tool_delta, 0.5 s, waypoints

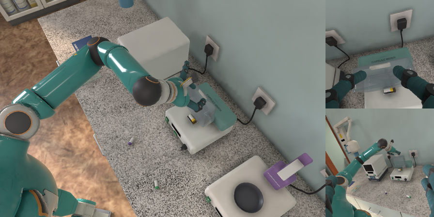R -281 456 -93, 44 7 89, 85 28 -44, 126, tips 0 -75 146, 12 74 147, -12 74 147. L 101 634 423, 64 65 41, 36 23 -91, 77, tips 0 29 146, 12 -102 129, -12 -28 147. Camera 911, -2 87 50, 100 2 0

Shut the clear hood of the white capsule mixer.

R500500501500500500500 L502501555500501500499t500500500i500498499m500500499
